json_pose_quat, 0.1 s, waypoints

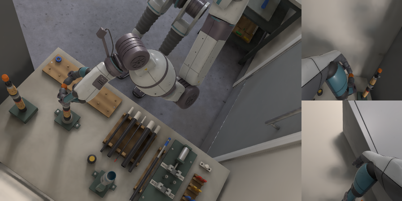R 586 -191 1483, 54 72 -43, 84 -48 25, 119, tips 21 -14 152, 30 130 154, 6 130 155. L 719 30 1111, 31 -60 -73, -90 -43 -3, 4, tips 24 -40 133, 27 -73 136, 9 -56 79. Camera 930 294 1957, -41 -4 -91, -62 74 25
{"right": {"position": [0.586, -0.191, 1.483], "rotation": [0.170, -0.694, -0.482, -0.508], "gripper": 0.119, "thumb": [0.021, -0.014, 0.152], "index": [0.030, 0.130, 0.154], "middle": [0.006, 0.130, 0.155]}, "left": {"position": [0.719, 0.030, 1.111], "rotation": [0.182, 0.784, -0.502, 0.317], "gripper": 0.004, "thumb": [0.024, -0.040, 0.133], "index": [0.027, -0.073, 0.136], "middle": [0.009, -0.056, 0.079]}}

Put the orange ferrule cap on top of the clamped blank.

{"right": {"rotation": [0.170, -0.695, -0.481, -0.508]}, "left": {"position": [0.719, 0.031, 1.104], "gripper": 0.000, "thumb": [0.025, -0.048, 0.130], "index": [0.028, -0.065, 0.132]}}
